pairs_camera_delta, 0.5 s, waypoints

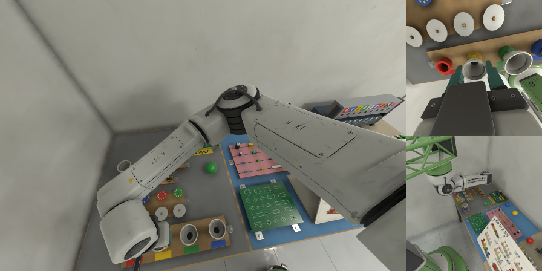R -134 315 437, 0 64 77, 99 -13 10, 53. Base. Camera 616, 0 -64 -77

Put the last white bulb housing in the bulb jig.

position x=+0 y=+0 z=+0 grip=+15
